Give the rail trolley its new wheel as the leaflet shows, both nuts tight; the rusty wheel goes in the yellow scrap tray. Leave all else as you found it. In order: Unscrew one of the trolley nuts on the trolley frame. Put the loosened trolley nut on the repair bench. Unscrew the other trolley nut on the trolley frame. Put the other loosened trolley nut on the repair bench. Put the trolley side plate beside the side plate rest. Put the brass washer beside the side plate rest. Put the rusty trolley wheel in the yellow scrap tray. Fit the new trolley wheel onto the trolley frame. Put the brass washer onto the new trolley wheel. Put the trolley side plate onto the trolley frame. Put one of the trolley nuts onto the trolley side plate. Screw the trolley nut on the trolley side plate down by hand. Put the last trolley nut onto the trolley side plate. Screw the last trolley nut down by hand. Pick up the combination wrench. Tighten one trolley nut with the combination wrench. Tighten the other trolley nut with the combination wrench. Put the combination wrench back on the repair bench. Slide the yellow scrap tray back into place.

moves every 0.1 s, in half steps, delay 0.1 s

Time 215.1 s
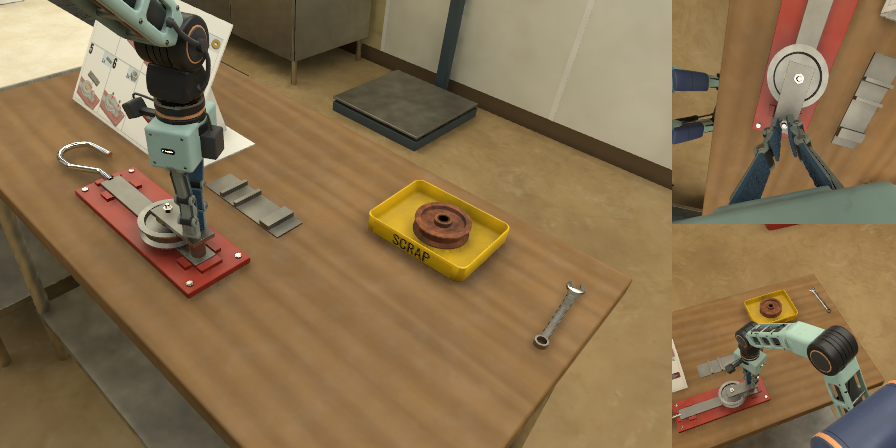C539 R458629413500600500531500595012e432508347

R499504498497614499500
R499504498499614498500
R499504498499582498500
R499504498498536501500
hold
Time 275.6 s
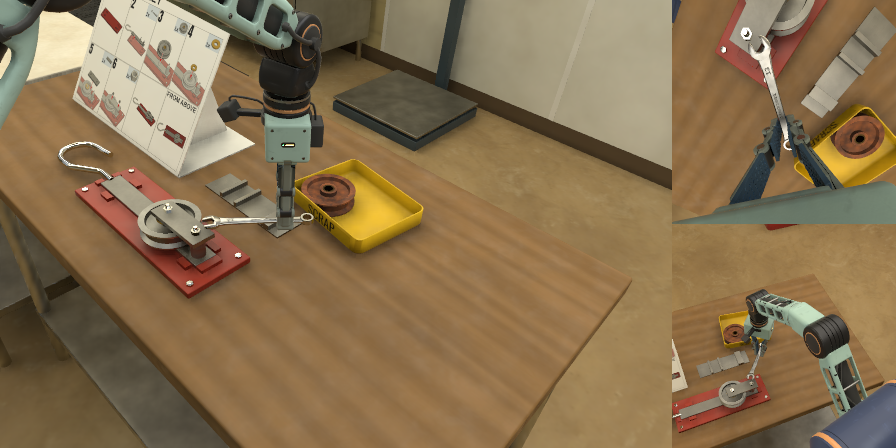C539 R492627420500600500489500599011e450519353

R575492470505552497500
R593506462508566498500
R598510457510572497500
R599512456511572496500
R600512458511572496500
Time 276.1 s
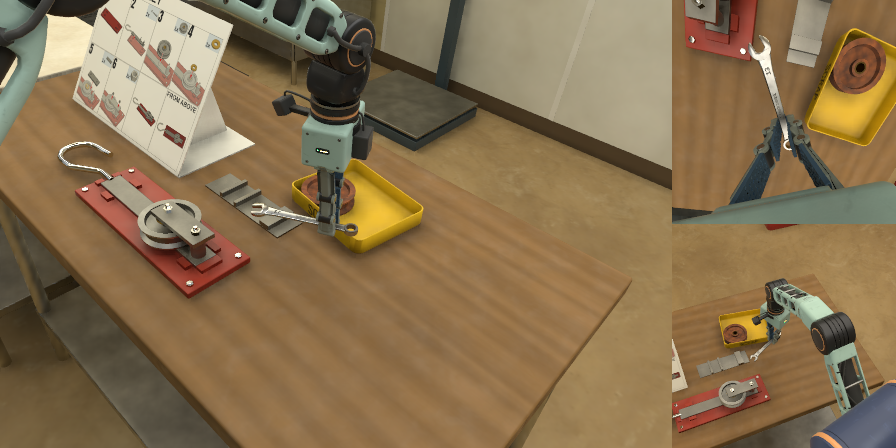C539 R511626412503600505536495593011e454519351

R599510459511572498500
R599510459512570500500
R599512456513572499500
R599512456514572501500
R599510459515570503500
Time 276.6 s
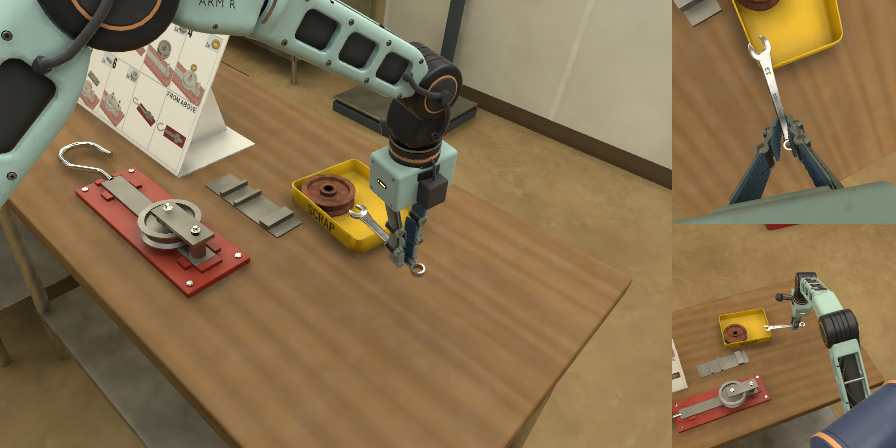C539 R542629398510599512590486541011e466527349

R599512459516570504500
R599512459516570504500
R599510456516570504500
R598510457519570505500
R595514461520568507500
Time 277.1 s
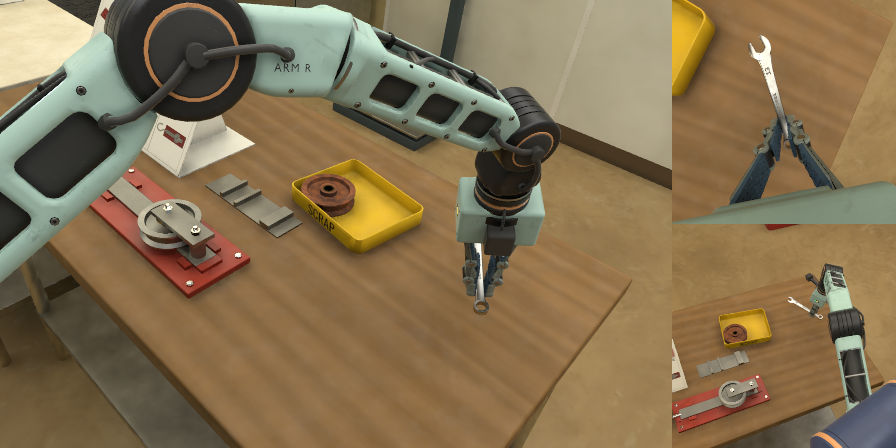C539 R569632387516597519596490474011e481540345

R585522467517556506500
R570530478512544505500
R550540490508526502500
R528544500504510500500
R514534504
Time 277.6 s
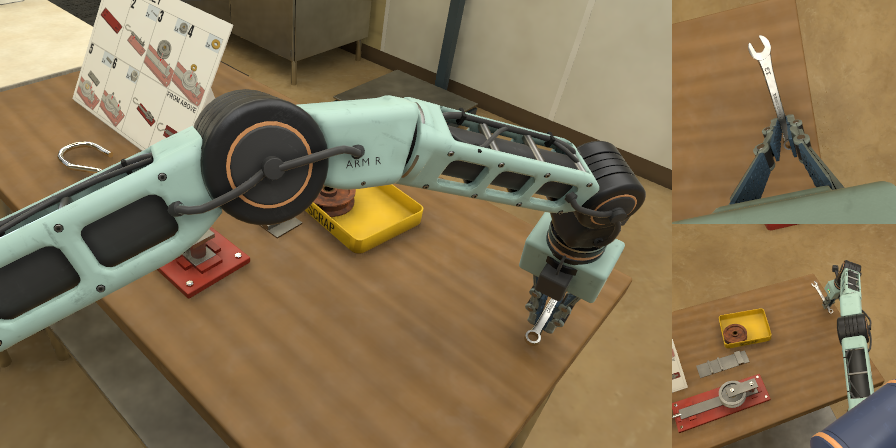C539 R588640380519595523578500437011e492557341

R504518502
R500510500
R500510500
R498510501500500500500
hold
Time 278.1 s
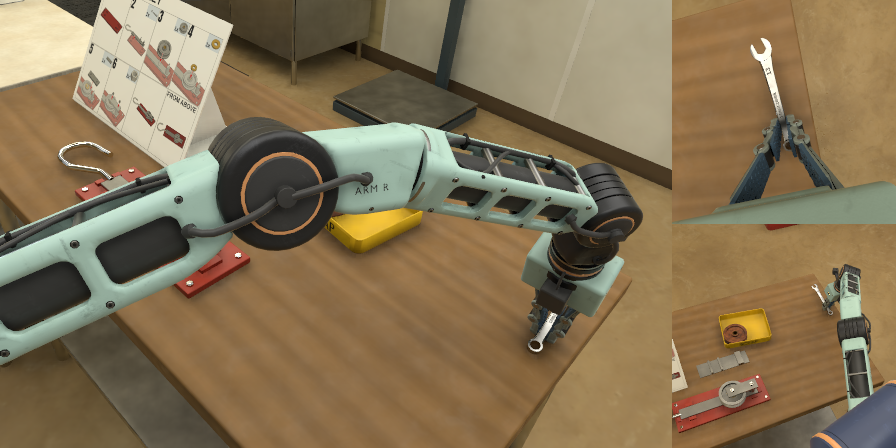C539 R589644381520595524577500436011e492559341

hold
R499504498
R499504498500500500514
hold
hold
